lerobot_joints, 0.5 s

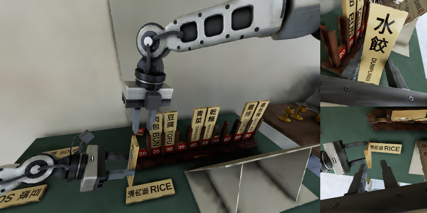R joints 131 22 -117 101 -46 67 50, 396 -28 275, -3 20 -98, 22 -96 -20, 30. L joints 71 57 -93 121 -68 21 -43, 383 28 143, 15 -89 -44, -98 -18 4, 49. Torso joints 351. Base. Camera 128 -19 498, 84 -18 -51, -21 -98 0
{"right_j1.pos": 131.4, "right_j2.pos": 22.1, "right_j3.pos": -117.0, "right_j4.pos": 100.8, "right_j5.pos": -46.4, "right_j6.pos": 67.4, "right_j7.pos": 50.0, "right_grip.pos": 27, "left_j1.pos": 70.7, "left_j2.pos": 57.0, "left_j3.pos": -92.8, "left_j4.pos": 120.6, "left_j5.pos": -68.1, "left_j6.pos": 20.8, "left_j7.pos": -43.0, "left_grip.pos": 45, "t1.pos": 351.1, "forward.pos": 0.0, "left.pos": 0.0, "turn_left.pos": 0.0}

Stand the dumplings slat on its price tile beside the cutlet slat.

{"right_j1.pos": 126.3, "right_j2.pos": 18.1, "right_j3.pos": -122.3, "right_j4.pos": 104.3, "right_j5.pos": -51.4, "right_j6.pos": 55.7, "right_j7.pos": 55.7, "right_grip.pos": 27, "left_j1.pos": 69.9, "left_j2.pos": 54.2, "left_j3.pos": -92.5, "left_j4.pos": 119.5, "left_j5.pos": -69.8, "left_j6.pos": 18.1, "left_j7.pos": -43.7, "left_grip.pos": 33, "t1.pos": 352.5, "forward.pos": 0.1, "left.pos": 0.0, "turn_left.pos": 0.0}
